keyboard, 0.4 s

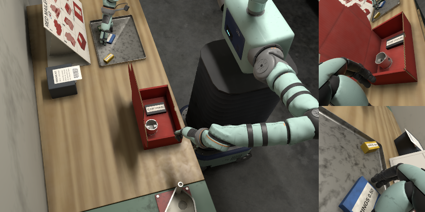R -179 1198 1144, 0 100 0, -31 0 -95, 80, tips 12 -7 104, 18 86 105, 3 86 105. L 166 1063 520, 0 100 0, 81 0 -59, 48, tips 13 -9 105, 18 -70 105, 3 -70 105. Base. Camera 1216, 5 85 53, 100 -6 0

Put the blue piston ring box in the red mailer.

R> x15 thumb 0 8 0 index 0 -9 0 middle 0 -7 0
